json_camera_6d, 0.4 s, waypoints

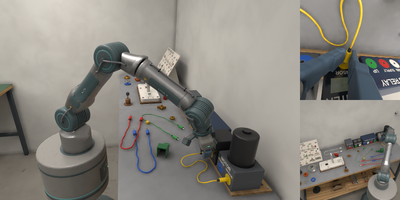R 228 213 861, 25 70 67, -15 -66 74, 12. Base. Camera 586, 0 -92 -40
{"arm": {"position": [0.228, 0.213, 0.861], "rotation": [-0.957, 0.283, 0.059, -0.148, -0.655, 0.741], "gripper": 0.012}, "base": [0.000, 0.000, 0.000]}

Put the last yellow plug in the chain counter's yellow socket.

{"arm": {"position": [0.242, 0.212, 0.863], "rotation": [-0.954, 0.296, 0.058, -0.159, -0.659, 0.735], "gripper": 0.007}, "base": [0.000, 0.000, 0.000]}
